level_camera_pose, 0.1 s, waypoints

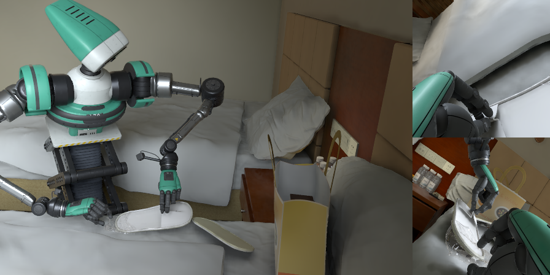R -319 792 1293, 71 70 9, 70 -72 0, 14, tips 15 27 124, 15 67 126, 7 44 74, -10 40 66, -22 39 59. L -109 745 1304, 1 100 -7, -14 7 99, 0, tips 13 -40 124, 23 -52 126, 6 -54 125, -10 -43 56, -22 -42 51. Camera 819, 2 34 94, 100 -5 0
R420698573571570509570428500014t500500500i500500500m500500500r500500500l500500500 L473686576501600493486507599000t500500500i500500500m500500500r500500500l500500500

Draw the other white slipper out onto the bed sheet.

R419698573571570510571429500014t499499500m500500499l501500499 L473683576501600493486507599000t504482493i498511496m499509495
